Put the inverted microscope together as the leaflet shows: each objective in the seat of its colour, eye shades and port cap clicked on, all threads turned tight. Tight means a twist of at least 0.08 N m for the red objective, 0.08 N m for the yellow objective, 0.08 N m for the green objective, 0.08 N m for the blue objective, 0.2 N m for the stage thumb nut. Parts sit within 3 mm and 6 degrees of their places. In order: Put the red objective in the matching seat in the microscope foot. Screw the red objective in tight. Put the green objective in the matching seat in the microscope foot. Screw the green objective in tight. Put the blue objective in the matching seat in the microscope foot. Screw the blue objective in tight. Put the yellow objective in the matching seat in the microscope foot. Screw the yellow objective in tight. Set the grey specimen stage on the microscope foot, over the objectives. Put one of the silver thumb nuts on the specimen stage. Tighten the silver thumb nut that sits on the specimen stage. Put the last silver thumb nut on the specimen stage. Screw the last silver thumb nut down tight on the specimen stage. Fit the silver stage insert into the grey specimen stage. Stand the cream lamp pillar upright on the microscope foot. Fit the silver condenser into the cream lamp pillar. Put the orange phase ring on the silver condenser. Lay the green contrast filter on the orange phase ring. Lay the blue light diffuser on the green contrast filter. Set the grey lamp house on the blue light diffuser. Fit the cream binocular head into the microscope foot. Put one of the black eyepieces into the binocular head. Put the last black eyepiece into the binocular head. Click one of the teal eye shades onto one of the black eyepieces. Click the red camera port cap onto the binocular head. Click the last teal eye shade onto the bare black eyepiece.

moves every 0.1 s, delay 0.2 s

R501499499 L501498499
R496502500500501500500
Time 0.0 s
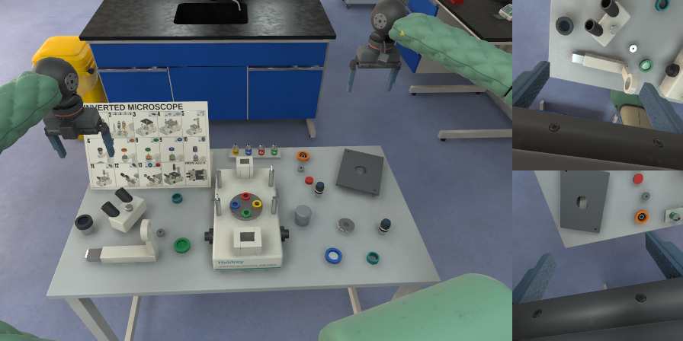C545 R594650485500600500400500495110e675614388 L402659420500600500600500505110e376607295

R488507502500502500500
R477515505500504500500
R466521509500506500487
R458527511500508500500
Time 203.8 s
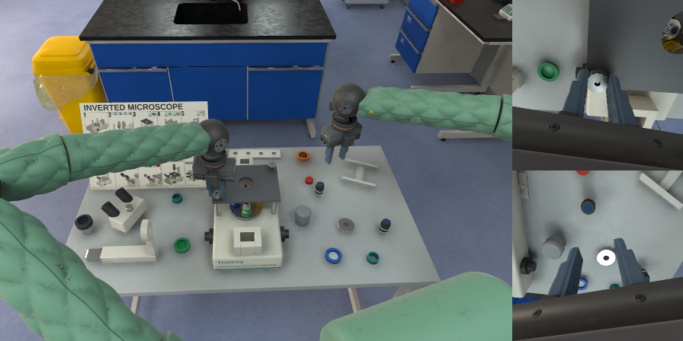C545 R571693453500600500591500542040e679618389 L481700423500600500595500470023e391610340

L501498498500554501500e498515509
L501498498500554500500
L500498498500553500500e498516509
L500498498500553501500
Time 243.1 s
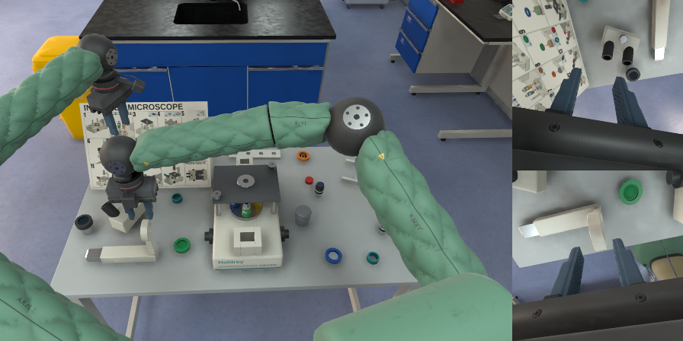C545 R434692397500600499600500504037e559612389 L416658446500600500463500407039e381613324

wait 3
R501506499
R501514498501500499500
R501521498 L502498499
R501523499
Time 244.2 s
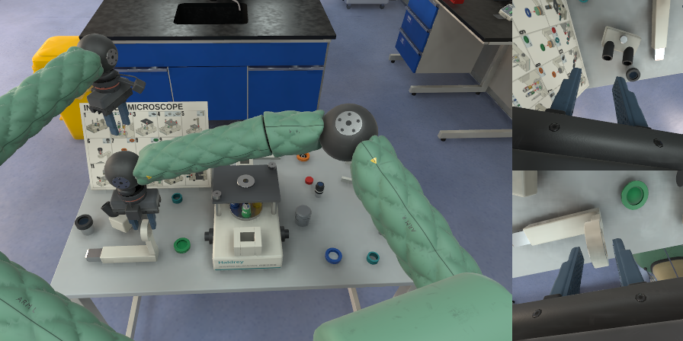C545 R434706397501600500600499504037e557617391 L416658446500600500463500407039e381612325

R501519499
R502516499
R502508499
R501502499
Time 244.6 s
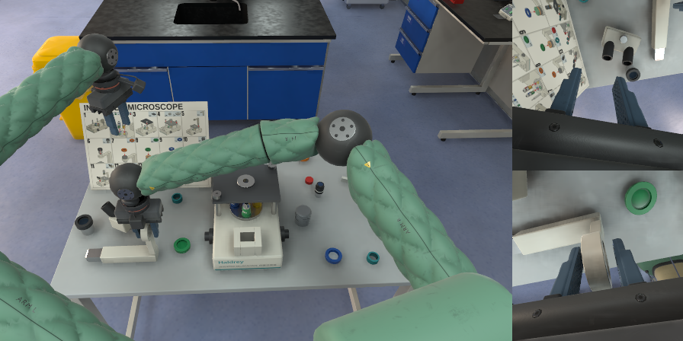C545 R434716397501600500600499504037e555622392 L416658446500600500463500407039e381612324

hold
R501498498500500501471
hold
hold
hold
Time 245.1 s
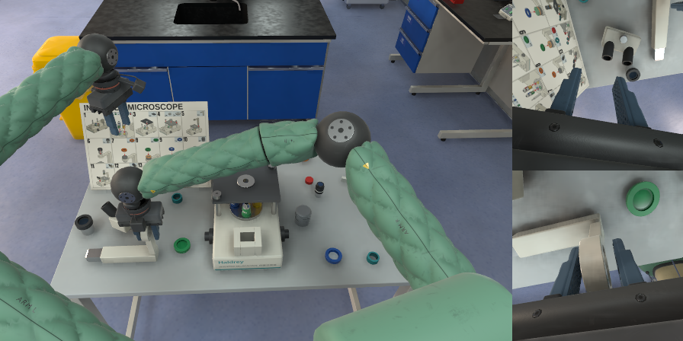C545 R434716397500600500600500504035e556622392 L416658446500600500463500407039e381612324

hold
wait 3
R502487500501499500500
R504475502503497500500e497490494
R510460507508493501500e505476492
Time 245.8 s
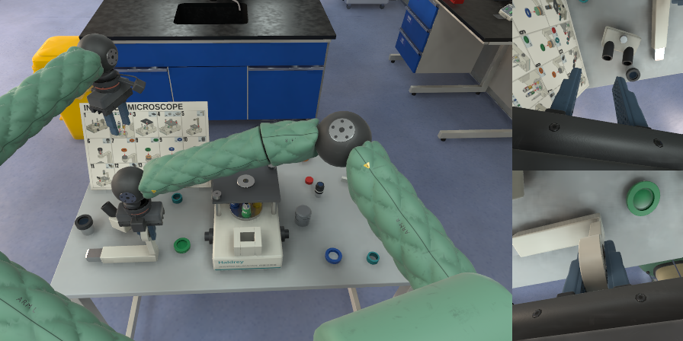C545 R434716397500600500600500504018e556621392 L416658446500600500463500407039e381613324

R518449513513488501500
R525446518517484500500
R528449522519481499500
R528455523519480497500
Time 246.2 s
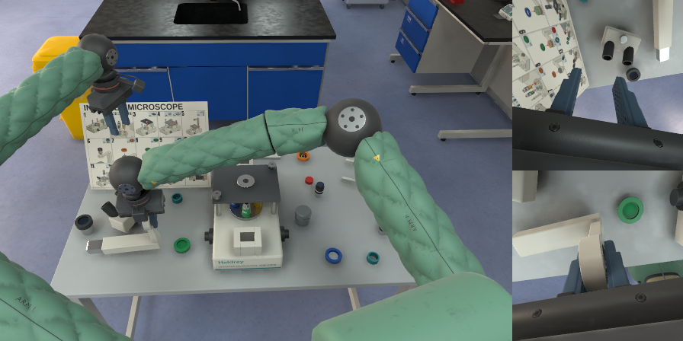C545 R439699401501599514598497517018e562605387 L416658446500600500463500407039e381612324

R528458523520481496500
R527462522521482494500
R527463521521482493500
R527464520521482491500
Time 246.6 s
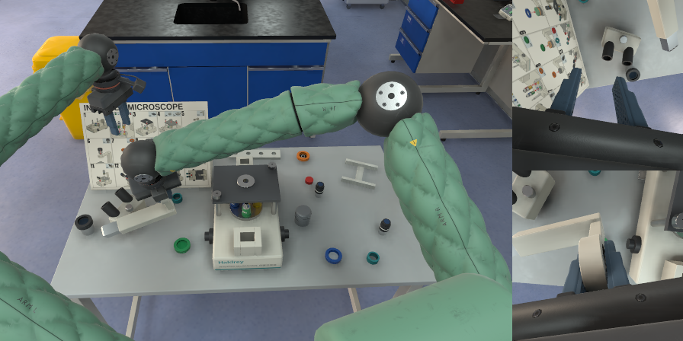C545 R451682411499591541590482541018e573588381 L416658446500600500463500407039e381613324

R527466519520483491500
R527467520520484489500e511476481
R528466520521485488500e510476479
R529467520522487487500e508477479
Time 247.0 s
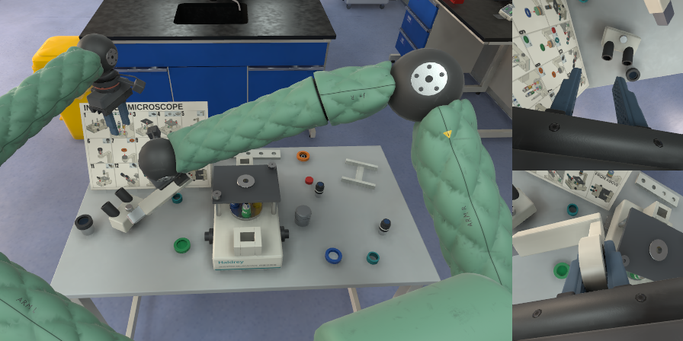C545 R462669419498575566572455553018e581575372 L416658446500600500463500407039e381613324

R529467520521488486500e507479480
R530468520521489485500e505482480
R532468522522490485500e505483479
R535470523522491484500e504485480
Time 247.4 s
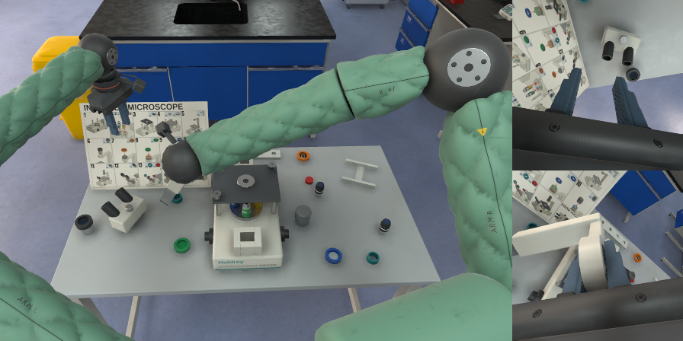C545 R474656428498553585550427547018e586563361 L416658446500600500463500407039e381613325

R537472524521493483500e510493494
R541479526521495483500e514501507
R541490527519496484500e510505511
R534508522516498486500e503515523
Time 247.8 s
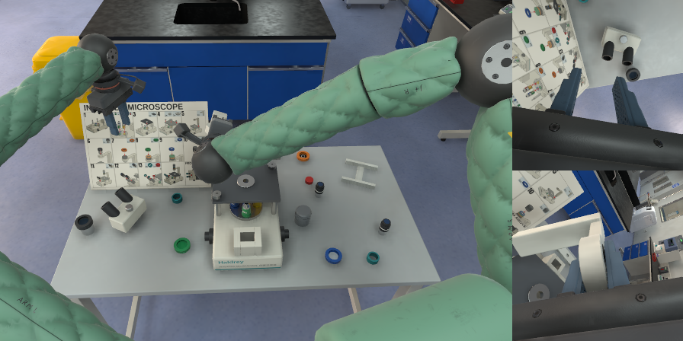C545 R488644438497525597523406525018e592558355 L416658446500600500463500407039e381613325

R525522514514499488500e492523529
R512527506510499492500e482522523
R505522501507499495500e478517514
R502510498
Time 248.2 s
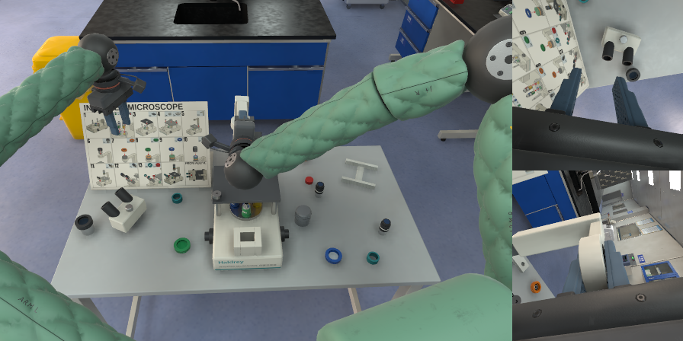C545 R501650447496504600503400504018e592563362 L417658446500600500463500407039e381613324

hold
hold
hold
hold
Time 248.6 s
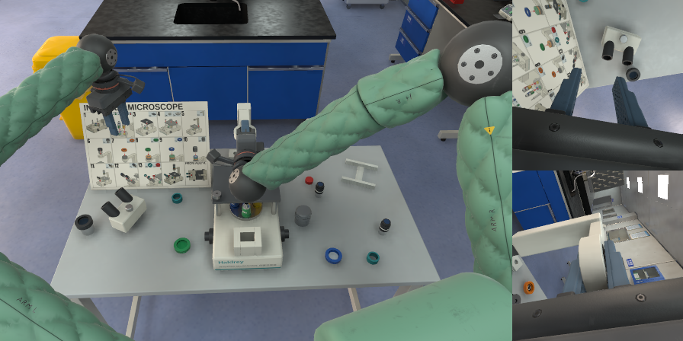C545 R502654446496501600500400501018e590564363 L416658446500600500463500407039e381613324

R500500500
R500502500
R501503500
R502502500502501500500
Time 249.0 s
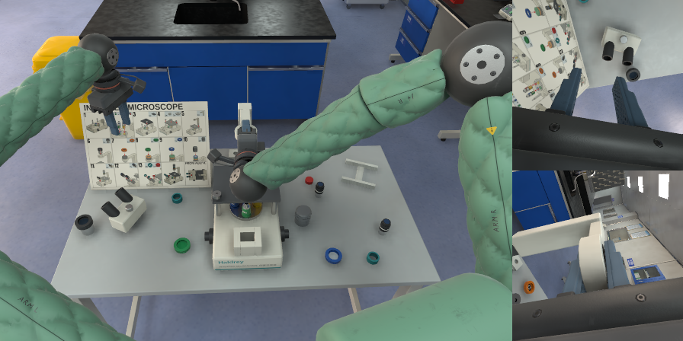C545 R502655447496501600500400501018e590565364 L416658446500600500463500407039e381613324

R502502499
R501502499502500500500
R501502499
R501503499
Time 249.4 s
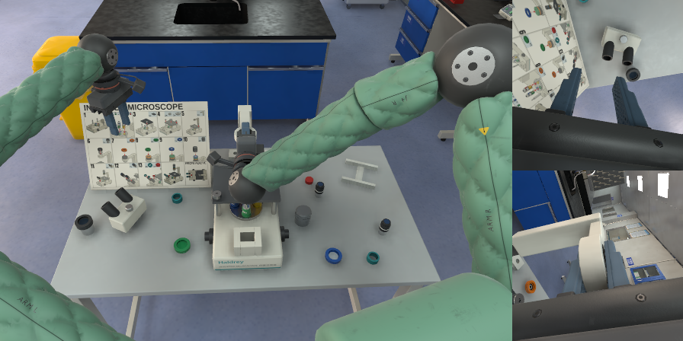C545 R502657447496501600500400501018e589566365 L416658446500600500463500407039e381613324

R501503499502500500500
R501503499
R502502499
R502503499503500501500
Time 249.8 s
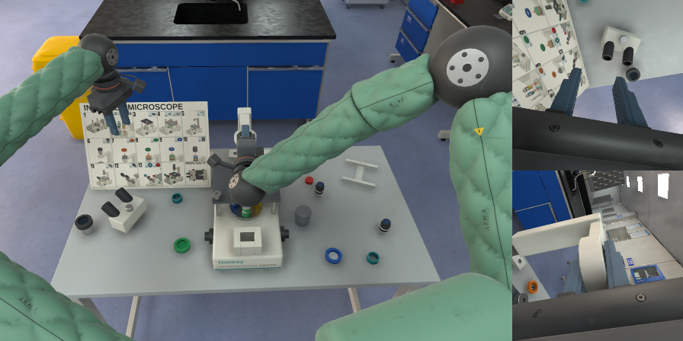C545 R501660447496501600499400501018e588567366 L416658446500600500463500407039e381613324

R502503500e489508505
R501503499e488508505
R501502499e489508506
R501502499
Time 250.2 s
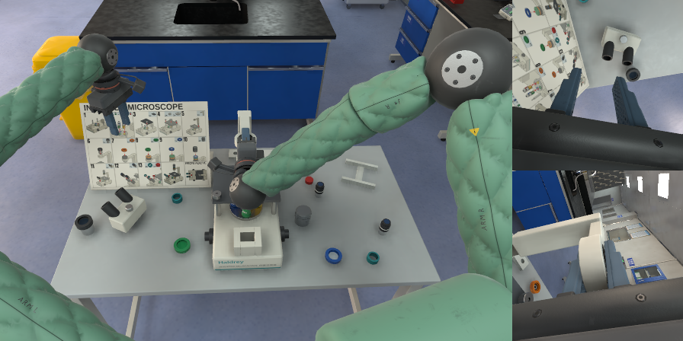C545 R502662447496501600500400501018e587568367 L416658446500600500463500407039e381613325

R502503499e494512512
R502503499e499515517
R502503500e501518519
R501503500e501517518
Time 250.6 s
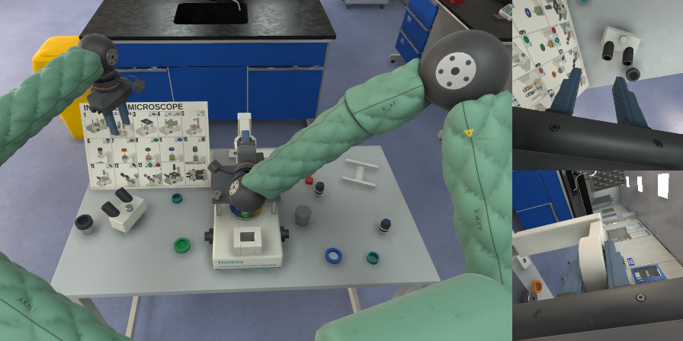C545 R502664447496500600500400500018e587570370 L416658446500600500463500407039e381613325

R501502499
R501502499
R501502499
R501502499
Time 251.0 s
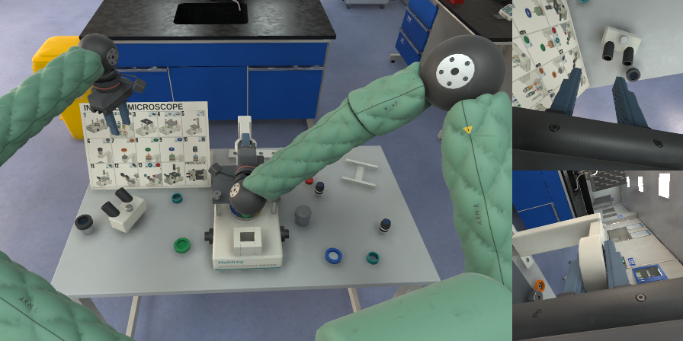C545 R502667447496500600500400500018e589574373 L416658446500600500463500407039e381613324

R501502500
R502503500
R502503500
R501502499
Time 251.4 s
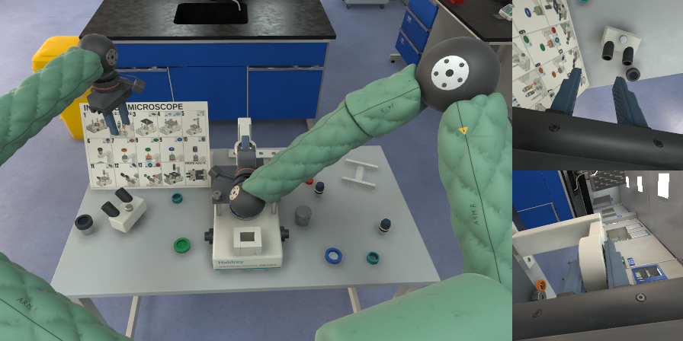C545 R501669447496500600500400500018e588575375 L416658446500600500463500407039e381613324

R501500499
hold
hold
hold
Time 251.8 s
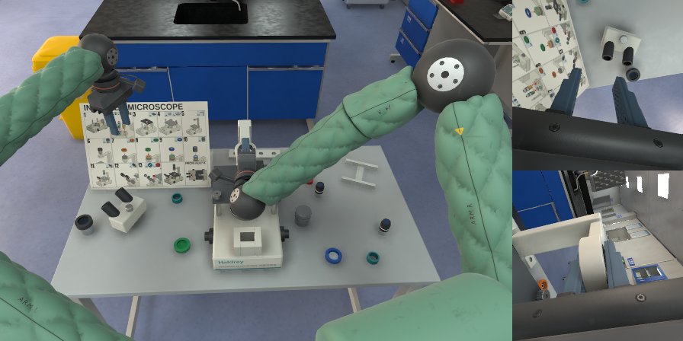C545 R502670447496500600500400500018e588576375 L416658446500600500463500407039e381613324

R501498499
hold
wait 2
R501499500500500500510 L494505493
R502499498 L486514488500499500504
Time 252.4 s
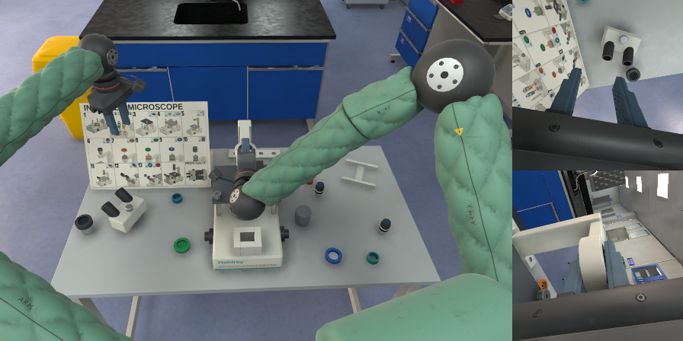C545 R501670447496500600500400500018e587576375 L416658446500600500463500407039e381613325

R502499489501500500500 L476525481500498500500
R502499480 L470533476500497500515
R502499471 L464540471500496500500
R503499466e490499495 L462542470500496500510
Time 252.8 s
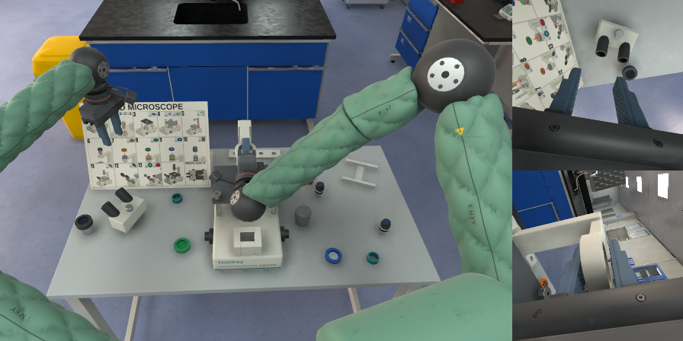C545 R502671443496499600500400499028e587575374 L407668440500600500465500406054e375620317

R506499466499501500500e491498495 L463544471500495500500
R509499470497501500500e498497497 L465546472500495500506
R519499480493500500500e517495501 L466550474500495500500
R530499491488500500503e536494504 L469550476500495500500
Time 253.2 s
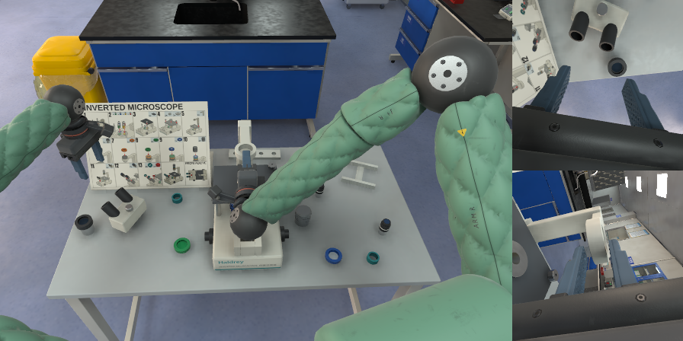C545 R503671429496501600500400501028e586572371 L390688428500600500471500404070e366635304

R537500499483500499500e552493505 L475550480500496501500
R538500502480500499500e559495505 L482546484500497501500
R536500503478500499500e560497504 L489537490500498500500
R533500503477500499500e557500502 L495526495
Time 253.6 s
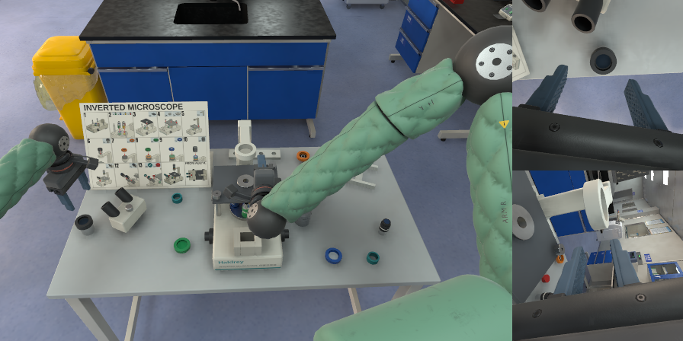C545 R516671427496523597499403523031e607568371 L379709421500600500477500403070e362648295

R530501503478500499500 L499512498
R529501503478500498504
R529500503478500498500
R528500502478500499500e541508500
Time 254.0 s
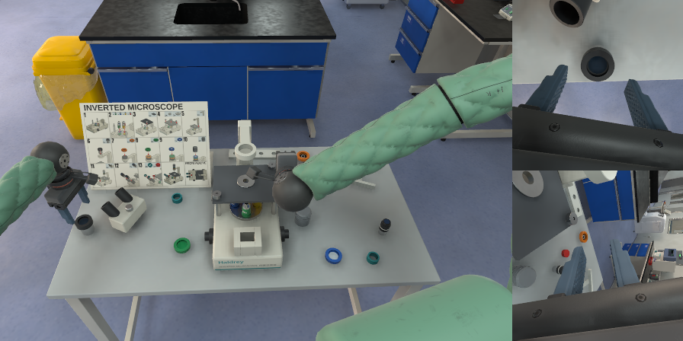C545 R529672429497552585498415552035e632567369 L377716420500600500478500402070e361650294

R528500502478500499500e537510501
R528500502478500499504e535513504
R528500502478500499500
R529500502478500498500
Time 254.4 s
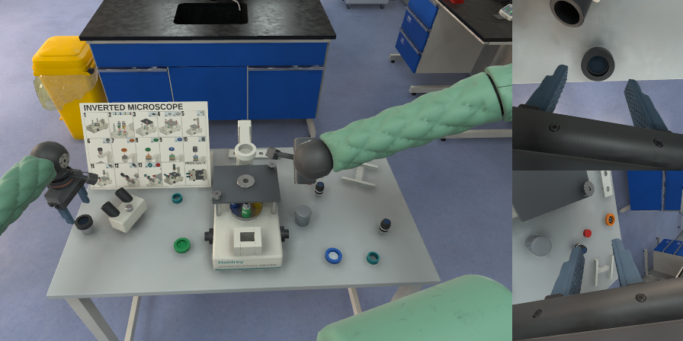C545 R540673430497576565497435576039e651570367 L377716420500600500478500402070e361650294

R530500502478500498500
R531499502477500499500
R533500502477500499500
R534500503478500498500e522526512
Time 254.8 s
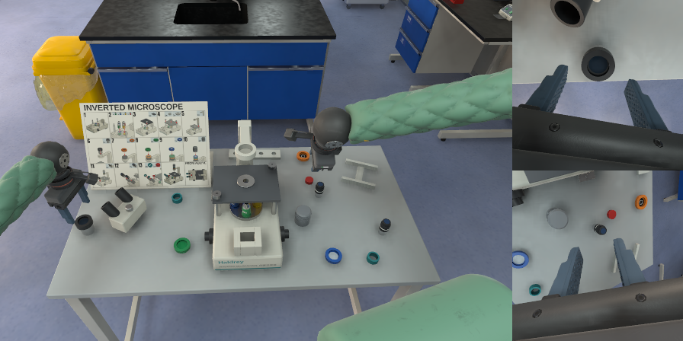C545 R552673431498593537497463593039e666579369 L377716420500600500478500402070e361650294

R535500503480500498500e518524510
R534501504483500499500e516522509
R527504503488500499500
R520505502492500499500
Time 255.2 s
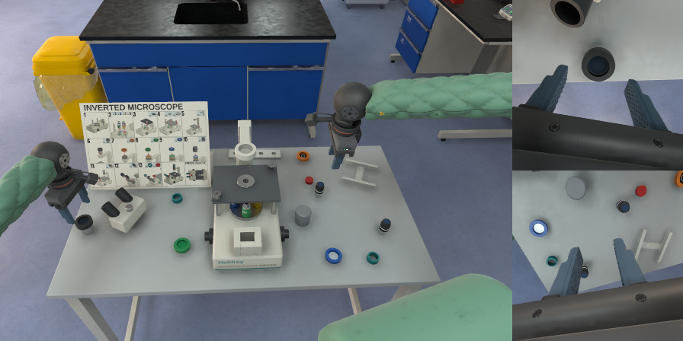C545 R566674432499600509496491600039e677589371 L377716420500600500478500402070e361651294

R511504500496500499500
hold
hold
hold
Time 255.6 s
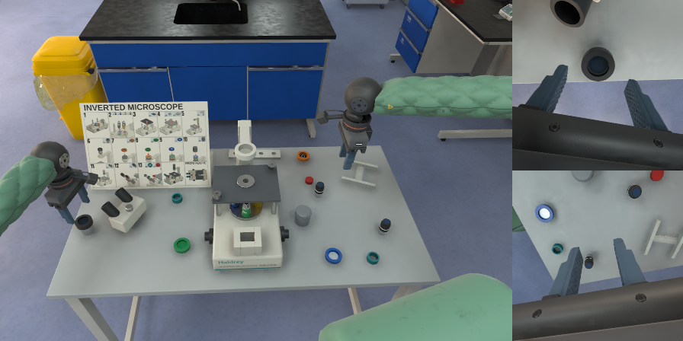C545 R571676433500600501496499600039e680592372 L377716420500600500478500402070e361651294

L501506498500499501500
L501515498
L501522499
L500523499
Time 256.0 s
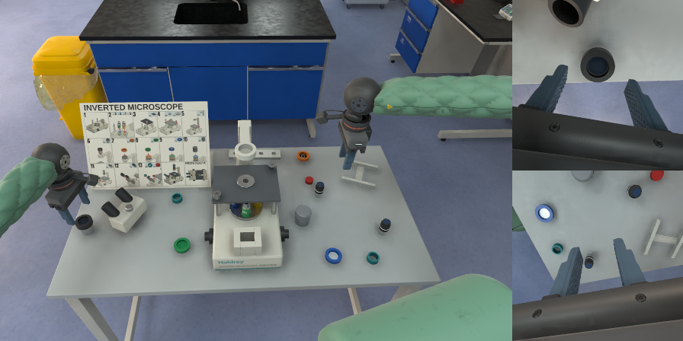C545 R571676433500600502496498600039e680592372 L377720419500600500479500402070e361651294

L500520499
L501515498e501502509
L501508498
hold
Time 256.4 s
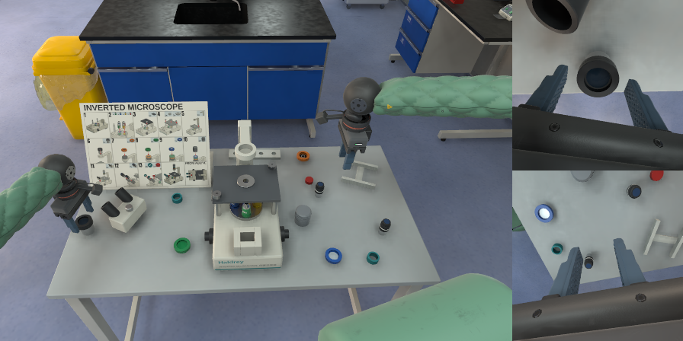C545 R571676433500600502496498600039e680592372 L377730419500600500479500402070e361652295

hold
L502498499500500500468
hold
L501498499
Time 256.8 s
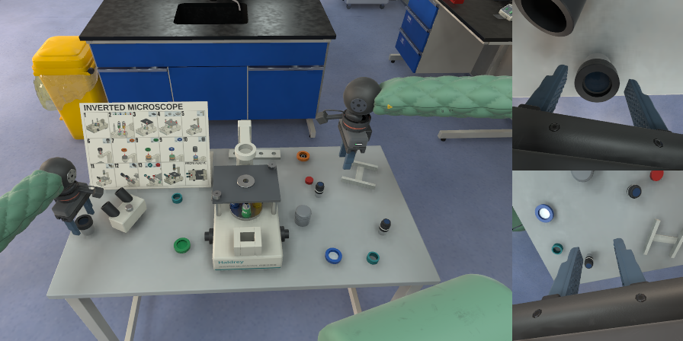C545 R571676433500600502496498600039e680592372 L377730419500600500479500402067e361653295

hold
hold
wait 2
L501487499
L503474498
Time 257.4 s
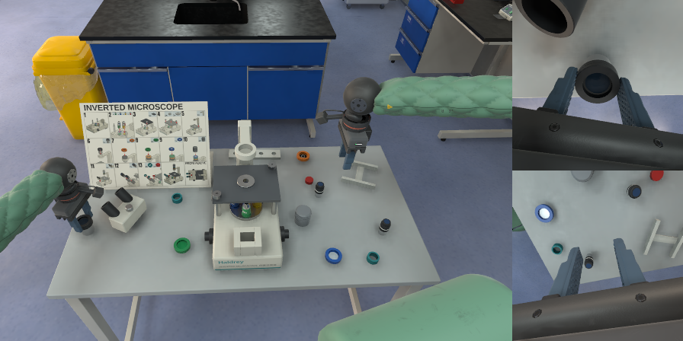C545 R571676433500600502496498600039e680592372 L377730419500600500479500402049e361653295

L509460497501502500500
L517450495501503500500
L526444493500504500500
L534444492499504500500
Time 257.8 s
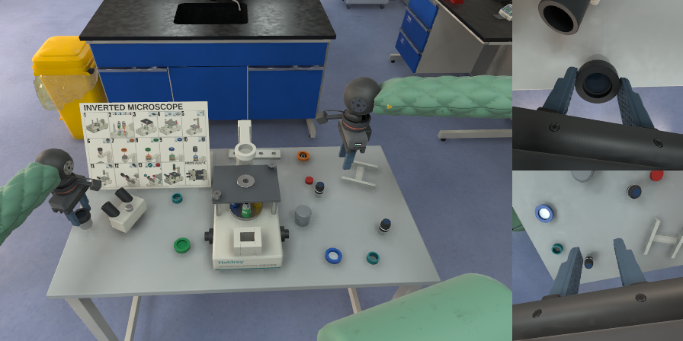C545 R571676433500600502496498600039e680592371 L380716419500600501477501403049e361652293

L541446492500505500500e503484507
L545449493500506500500e504482511
L547453494500507500500
L550455495499507500500
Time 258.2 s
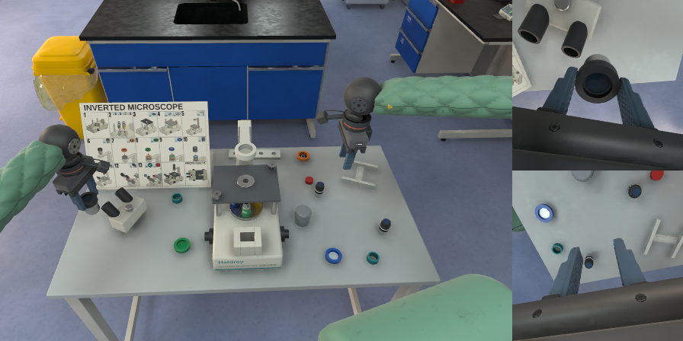C545 R571676433500600502496498600039e680592372 L396695415499600501470501405049e362647293

L552457497500507500500
L555458498500507500500
L556460500500507500500e513466526
L556463502500508500500
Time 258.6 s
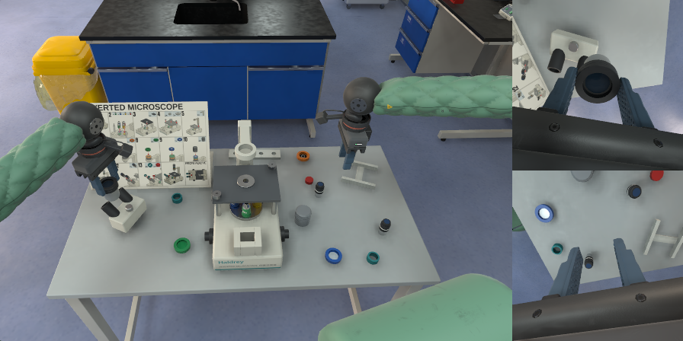C545 R571676433500600502496498600039e680592372 L416677414499600501460501408049e365635298

L557466505500508499500
L558467507500508499500
L559469509500507500500e525462536
L559471511500507500500e527464538
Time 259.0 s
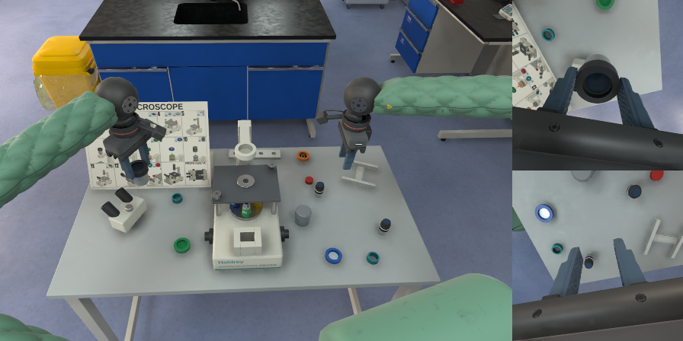C545 R571676433500600502496498600039e680592372 L440663415499600501450501413049e372620308

L560474514500507500500e530465540
L559475516500507500500
R501499499 L560479518500507500500
L560482521501506499500
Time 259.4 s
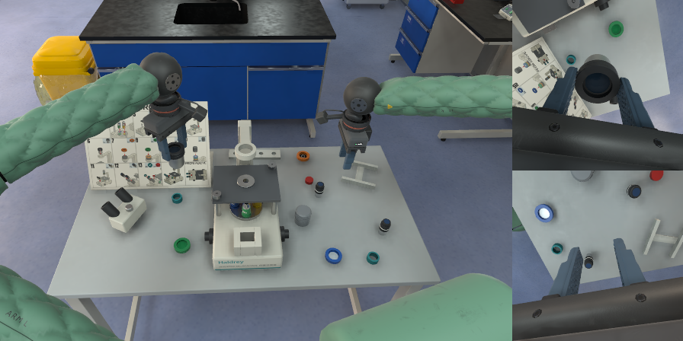C545 R571676433500600502496498600039e680592372 L464652420499600501442500419049e384604322

L561486524501505499500e541476546
L558491526501505500500e542482548
L551501526500504500500
L544508525500503500500
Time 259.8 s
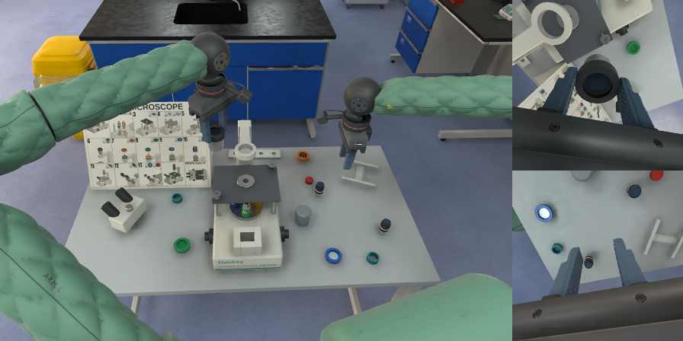C545 R571676433500600502496498600039e680592372 L489647430499600501435500424049e401593338

L527514517501502500500
L514515508
L504509502501501499500
hold
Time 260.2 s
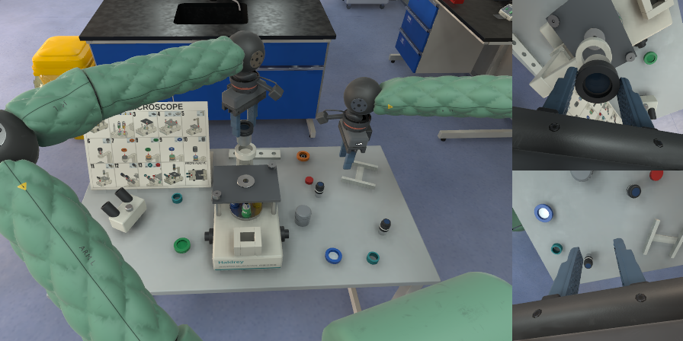C545 R572676433500600502496498600039e680592372 L502652437499600502433500426049e411591348

L500499499
hold
hold
hold
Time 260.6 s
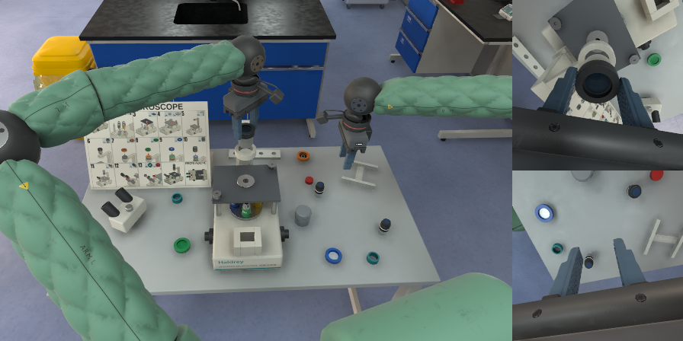C545 R571676433500600502496498600039e680592372 L502653437500600502432501426049e411591348

L500499499
hold
hold
hold
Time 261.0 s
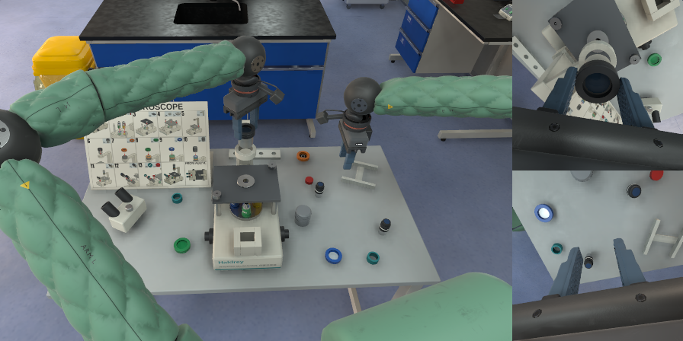C545 R571676433500600502496498600039e680592372 L502654438500600502432501426049e411591348

hold
L501500499
L501502499
L500504499
L500504498
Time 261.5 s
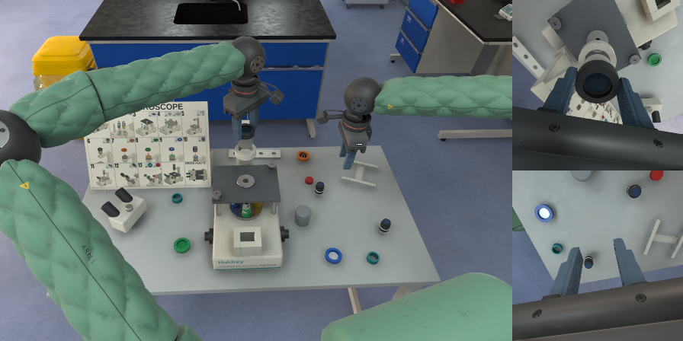C545 R571676433500600502496498600039e680592372 L502655438500600502432501426049e411592349

L501503498
L501503498
L501503499
L501503499
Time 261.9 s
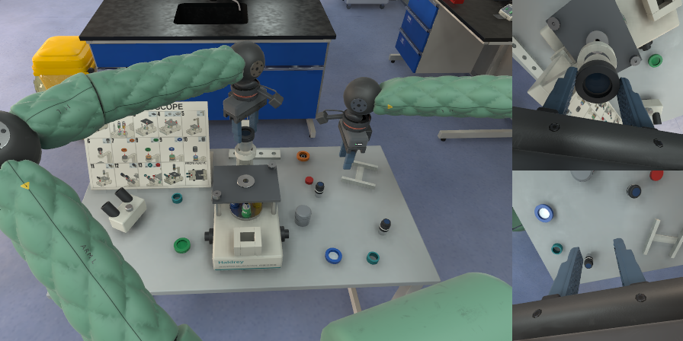C545 R571676433500600502496498600039e680592372 L502657437500600502432501426049e410592349

L501503499
L501503499
L501503499
L501503499
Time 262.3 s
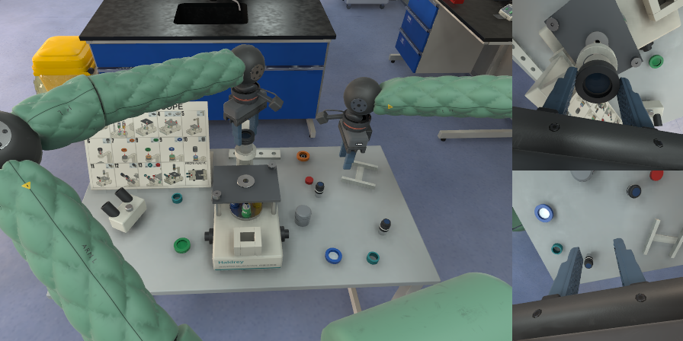C545 R571676433500600502496498600039e680592372 L502659437500600502432501426049e410593349

L500503499
L500503499
L501503499
L501503499
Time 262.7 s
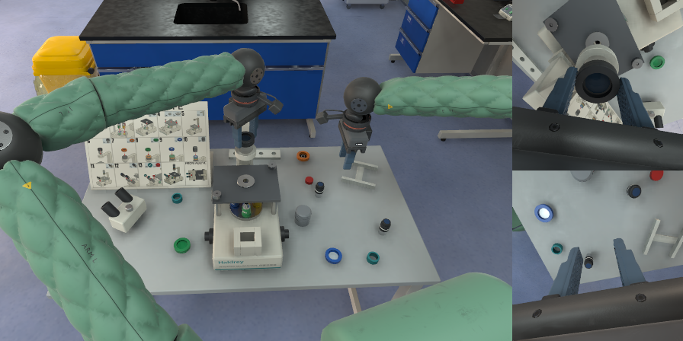C545 R571676433500600502496498600039e680592372 L502661438500600502432501426049e410594350

L501503498
L501503498
L501504499
L501504499
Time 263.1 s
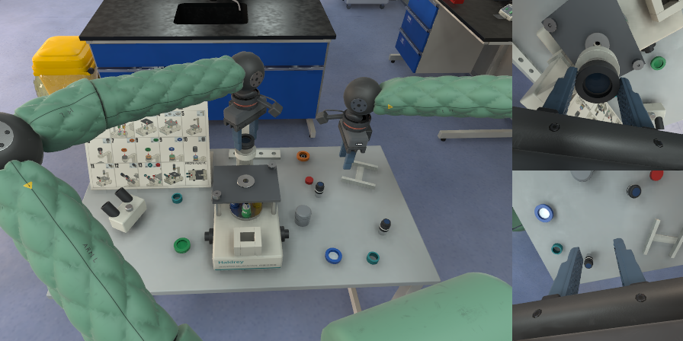C545 R571676433500600502496498600039e680592372 L502663438500600502432501426049e410594350

L501504499
L501503499
L501503499
L500503499
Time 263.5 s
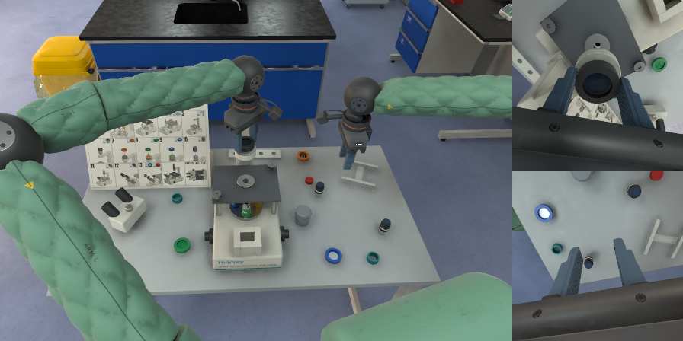C545 R571676433500600502496498600039e680592372 L502666438500600502432501426049e410595351

L500502499
L500501500
L500500500
L500500500
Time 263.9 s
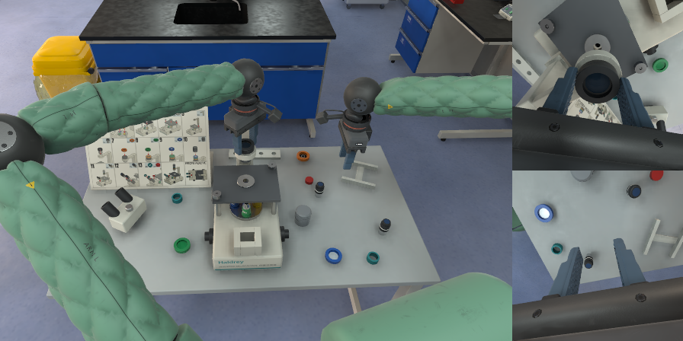C545 R571676433500600502496498600039e680592372 L502668438500600502432501426049e410595351

hold
hold
L501498499500500500500
hold
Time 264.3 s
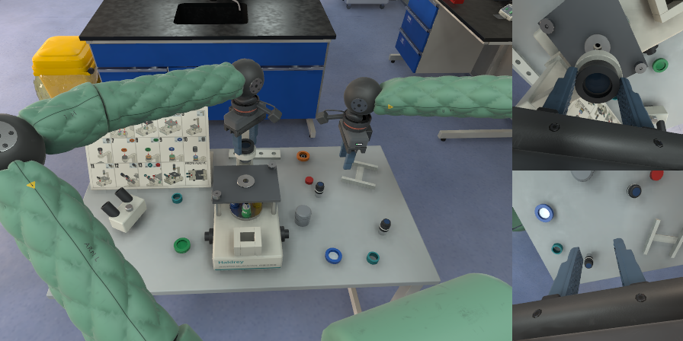C545 R571676433500600502496498600039e680592372 L502668438500600501432501426049e410596351

hold
hold
hold
hold
hold
